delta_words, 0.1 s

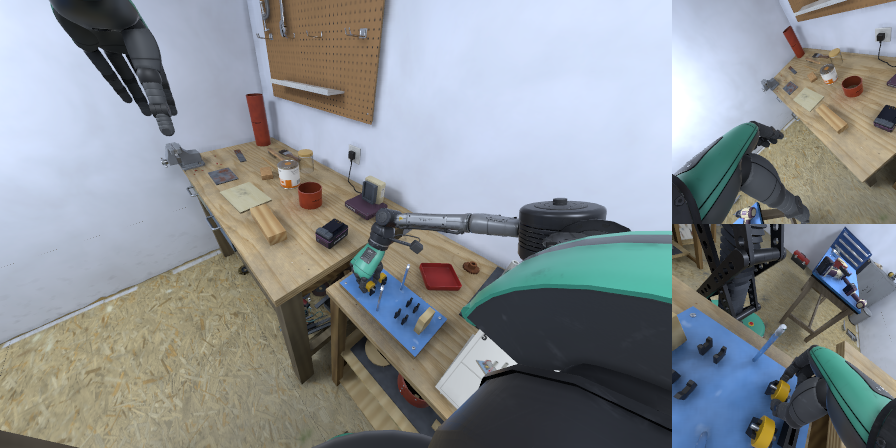R 107 574 417, 14 99 5, -75 14 -64, 15, tips 15 26 124, 15 66 125, 7 45 62, -10 43 56, -22 41 51. L -241 80 344, 0 100 0, 50 0 -87, 96, tips 15 12 123, 21 -106 124, 4 -106 125, -13 -107 122, -28 -104 102. Base. Head -30 38. Camera 623, 0 62 78, 100 -1 0

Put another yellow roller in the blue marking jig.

R down 1 near 1 tipaway 0 close 2t500499500i500501500m500500500r500500500l501499501 L right 0 E500500
